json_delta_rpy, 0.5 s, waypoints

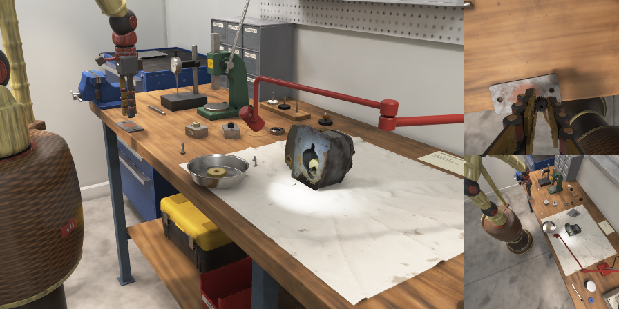R 148 466 66, -1 -1 -100, 65 -76 1, 15. Camera 811 -800 464, -23 90 -37, 97 25 0

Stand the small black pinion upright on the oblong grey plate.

{"arm": {"position": {"x": -0.9, "y": 2.0, "z": -10.9}, "rotation": {"roll": 0.1, "pitch": 0.0, "yaw": 0.0}, "grip": 0.06}}
